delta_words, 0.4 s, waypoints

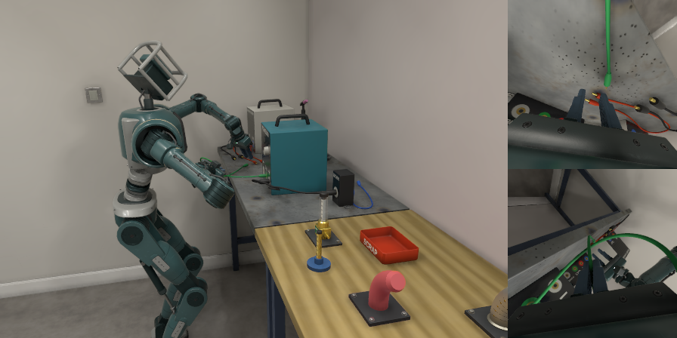R -168 540 1682, 34 28 90, -77 -47 43, 5. L -46 543 1915, 34 89 31, -67 -1 75, 26. Base. Camera 1487, -1 30 95, 100 3 0

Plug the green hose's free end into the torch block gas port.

R right 0 close 5 L left 26 down 8 away 11 tipnear 3 ccw 11 tipleft 2 B500500500
